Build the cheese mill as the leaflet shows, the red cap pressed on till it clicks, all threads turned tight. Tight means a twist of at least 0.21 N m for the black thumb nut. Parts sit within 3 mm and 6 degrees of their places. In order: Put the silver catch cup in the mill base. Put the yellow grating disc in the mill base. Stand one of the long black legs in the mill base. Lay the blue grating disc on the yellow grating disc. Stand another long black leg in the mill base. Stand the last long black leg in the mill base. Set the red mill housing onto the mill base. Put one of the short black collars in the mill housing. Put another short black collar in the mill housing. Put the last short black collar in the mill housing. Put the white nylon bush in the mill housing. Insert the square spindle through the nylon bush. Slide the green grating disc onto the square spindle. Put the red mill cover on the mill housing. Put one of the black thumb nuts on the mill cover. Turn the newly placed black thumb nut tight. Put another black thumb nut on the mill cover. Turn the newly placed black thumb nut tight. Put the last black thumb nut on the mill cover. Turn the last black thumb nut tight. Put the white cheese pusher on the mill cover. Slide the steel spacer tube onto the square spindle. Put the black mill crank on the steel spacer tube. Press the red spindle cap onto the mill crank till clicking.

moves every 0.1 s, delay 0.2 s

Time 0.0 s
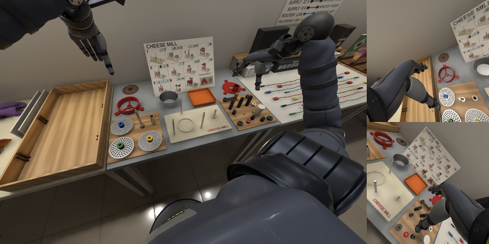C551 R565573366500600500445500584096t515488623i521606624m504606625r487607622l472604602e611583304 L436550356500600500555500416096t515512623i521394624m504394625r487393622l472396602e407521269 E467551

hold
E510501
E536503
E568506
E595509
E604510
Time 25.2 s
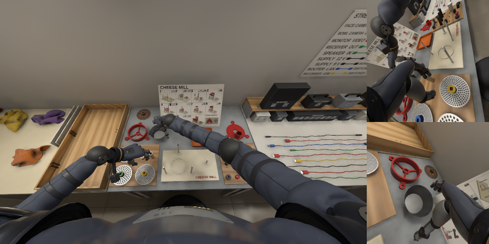C554 R465671359500600500436500577096t515475615i521619616m504619617r487620614l472616593e546605295 L447659304500600500418500443040t515481624i524426625m507425625r490460566l479461559e383600226 E500554

hold
R494498499e495495504
R488500502500499500500e490490508
R485506503e485489507
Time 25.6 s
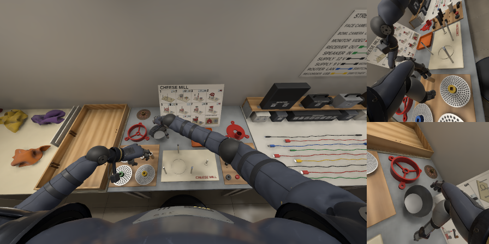C554 R464670360500600501436499577096t515475615i521619616m504619617r487620614l472616593e545604298 L447659305500600500418500443040t515481624i524426625m507425625r490460566l479461559e383601228 E500554

R487514501e481490504
R492517499e483492501
R498516499t500502501i500495503m500496503r500496503l500495504e487495500
R501514500t500505503i500494504r500495503
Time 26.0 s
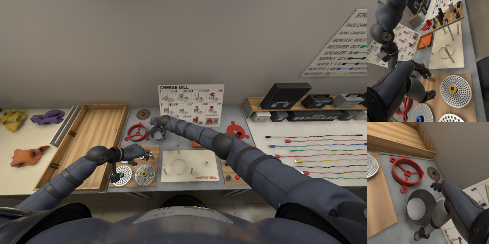C554 R459675359500600500435500576096t515475615i521619616m504619617r487620614l472616593e538600298 L447659305500600500418500443040t515481624i524426625m507425625r490460566l479461559e383600227 E500554

R501511501m500496504r500495503l500495504
Ri500495503m500495503r500495503l500497503
Rt500502501i500497502
R500500499t500502501
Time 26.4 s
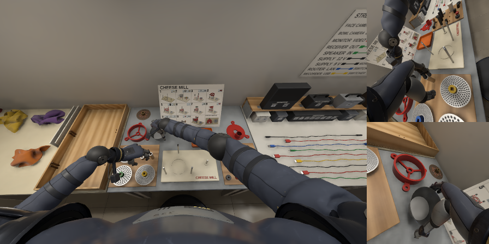C554 R459680360500600500435500576096t515479618i521613620m504614621r487614617l471611598e534599297 L447659305500600500418500443040t515481624i524426625m507425625r490460566l479461559e383601227 E500554

Rt500502502i500495503m500495503r500496503l500496503
Rt500502502i500497502r500496503l500493504
Rt500505503i500498500m500495502r500495502
Rt501502500m500494501r500493501
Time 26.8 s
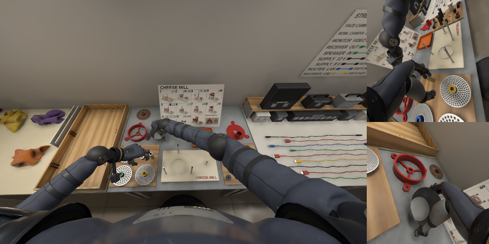C554 R459680360500600501435499576096t515481620i521610622m504609624r488610621l472605602e534600298 L447659305500600500418500443040t515481624i524426625m507425625r490460566l479461559e383601227 E500554

Rm500495500r500494500l500501500
Rm500494500r500494500
Rm500495500r500495500
Rt500501500m500494500r500494500l500499501
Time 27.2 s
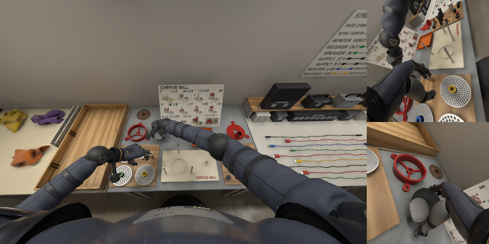C554 R459680360500600501435499576096t516481619i521610623m504602625r488602621l472603603e534600298 L447659305500600500418500443040t515481624i524426625m507425625r490460566l479461559e383601227 E500554

Rm500494500r500494500
Rm500495500r500494500l500497502
Rt500504501i500495502m500500501r500500501l501495502
Rt499510503i500493502m500499500r500502500
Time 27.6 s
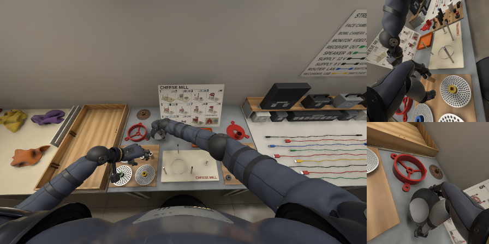C554 R459680360499600501435499576096t516480619i521609623m504596625r488594621l472600604e535600298 L447659305500600500418500443040t515481624i524426625m507425625r490460566l479461559e383601227 E500554

Rt499515504i500491503m500497500l500498501
Rt499514504i500491503m500496500
Ri500489503m500495500
Rt499510503m500494500
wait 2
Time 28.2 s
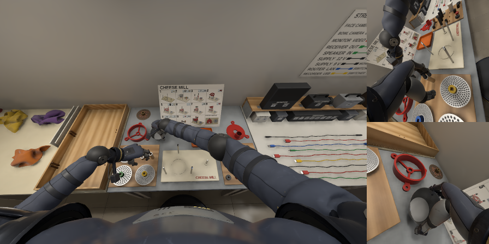C554 R459680360500600501435499576096t516483621i521610623m504598625r488596621l472597606e535600298 L447659305500600500418500443040t515481624i524426625m507425625r490460566l479461559e383601228 E500554

hold
R500490501
R500479501e515494511
R499475501e516489514
R500479499
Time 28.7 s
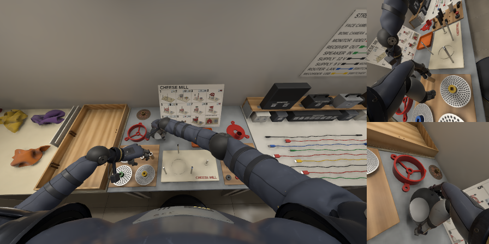C554 R459676360500600500435500576096t516483621i522609623m504598625r488596621l472597606e538599300 L447659305500600500418500443040t515481624i524426625m507425625r490460566l479461559e383600227 E500554

R500487499
hold
hold
R500500500i498488504m501494500
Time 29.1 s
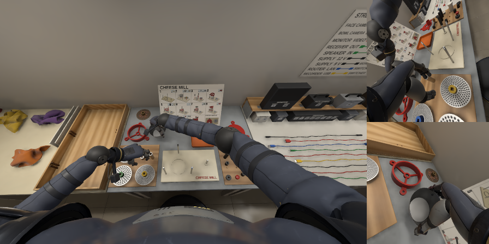C554 R459670360500600501435499576096t516483621i522609623m504598625r488596621l472597606e541596302 L447659305500600500418500443040t515481624i524426625m507425625r490460566l479461559e383600227 E500554

hold
B491500500
B479500500
Rt499510502 B471500499
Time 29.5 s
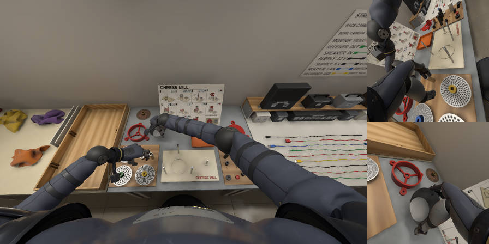C554 R459670359500600500435500576096t516484621i521609623m504599625r488596621l472597606e541596301 L447659304500600500418500443040t515481624i524426625m507425625r490460566l479461559e383600226 E500554

B475500499
B487500500
hold
hold
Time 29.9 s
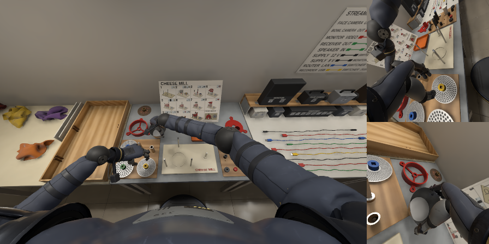C553 R459669361500600501435499576096t516484621i521609623m504599625r488596621l472597606e541597306 L447658306500600501418501443040t515481624i524426625m507425625r490460566l479461559e383601231 E500554

Rt498508501i499487504
hold
hold
hold
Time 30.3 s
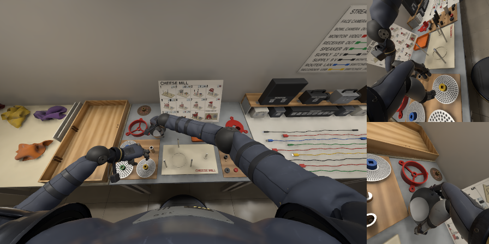C554 R459671359500600500435500576096t516484621i521609623m504598625r488596621l472597606e541596301 L447659304500600500418500443040t515481624i524426625m507425625r490460566l479461559e383600226 E500554

hold
hold
R501490501500499500500 L500509503
R504477495500498500500 L500518501
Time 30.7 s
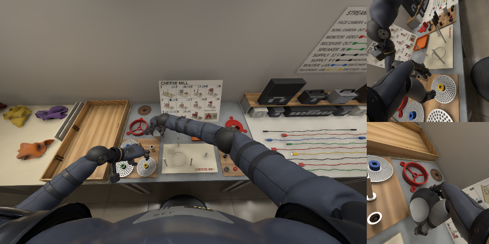C554 R459670360500600500435500576096t516484620i521609623m504598625r488596621l472597606e541596302 L447659305500600500418500443040t515481624i524426625m507425625r490460566l479461559e383600227 E500554

R510465486500495500500 L501525499
R517461479500491500500 L501528499
R522463473500487500500 L501524500500499500500
R526467469499485500500e547486508 L501517500
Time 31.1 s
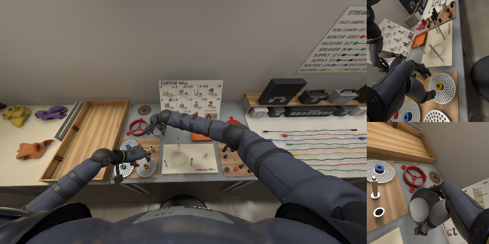C554 R463657355500600501429499571096t516484620i521609623m504598625r488596621l472597606e554594306 L447669305500600500418500443040t515481624i524426625m507425625r490460566l479461559e386604228 E500554

R529473465499483500500 L500508500
R531478463499482499500
R531485461499481499500
R531491460499481500500
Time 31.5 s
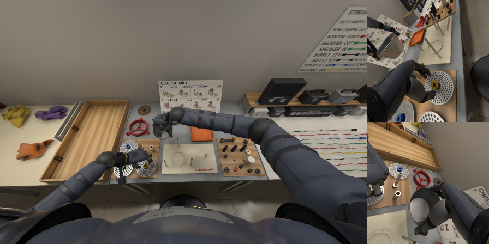C554 R475645340500600501414499552096t516484620i521609623m504598625r488596621l472597606e574589307 L447673305500600500418500442040t515481624i524426625m507425625r490460566l479461559e387605227 E500554

R532502461499481500500
R530513463499482500500
R524528469499485500500e523501488
R518538478499489500500 L500500500
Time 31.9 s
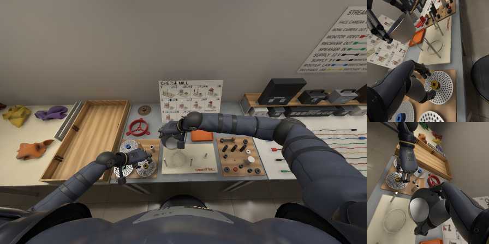C554 R489645324499600501404499526096t516484620i521609623m504598625r488596621l472597606e590586303 L447673305500600500418500442040t515481624i524426625m507425625r490460566l479461559e387605227 E500554

R510540489
R503538496500498499500
R500535499
R500531500500500500500
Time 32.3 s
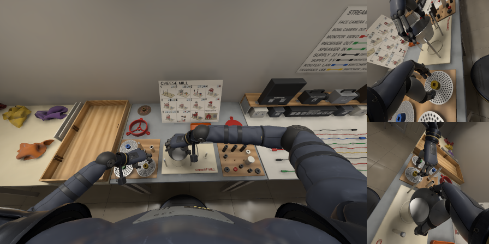C554 R494662318500600501401500516096t516484620i521609623m504598625r488596621l472597606e593591299 L447673305500600500418500442040t515481624i524426625m507425625r490460566l479461559e387605227 E500554

R501525499
R500517500
R500508500
R500502500
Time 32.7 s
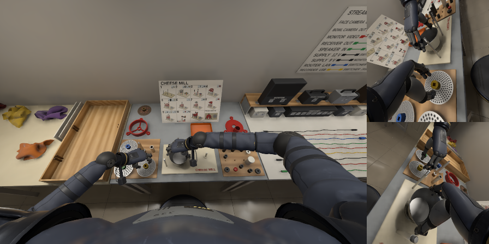C554 R494673317500600500401500516096t516484620i521609623m504598625r488596621l472597606e590596297 L447673305500600500418500442040t515481624i524426625m507425625r490460566l479461559e387605227 E500554

hold
hold
R500500499499500501500
R500502499498500503500
R500505500
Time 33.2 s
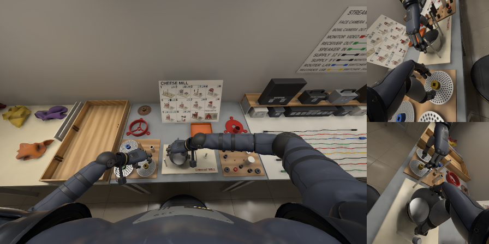C554 R494674317500600500401500516096t516484620i521609623m504598625r488596621l472597606e590596297 L447673305500600500418500442040t515481624i524426625m507425625r490460566l479461559e387605227 E500554

R500507500
R500504499
hold
hold
